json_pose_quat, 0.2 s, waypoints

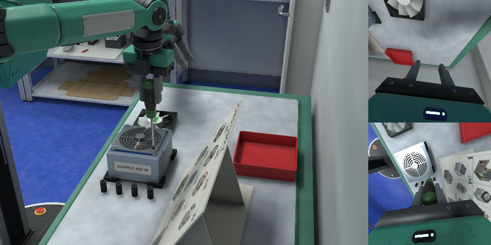R 556 -185 264, 1 0 -100, 99 -15 1, 29. L 563 182 202, 57 -5 -82, 8 100 0, 50. Base. Camera 860 -1146 795, -19 84 -52, 98 22 0
{"right": {"position": [0.556, -0.185, 0.264], "rotation": [0.002, 0.757, 0.653, 0.003], "gripper": 0.029}, "left": {"position": [0.563, 0.182, 0.202], "rotation": [0.299, 0.037, 0.953, -0.014], "gripper": 0.050}, "base": [0.000, 0.000, 0.000]}

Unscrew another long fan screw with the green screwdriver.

{"right": {"position": [0.556, -0.185, 0.261], "rotation": [0.001, 0.584, 0.812, 0.003], "gripper": 0.000}, "left": {"position": [0.564, 0.182, 0.202]}}
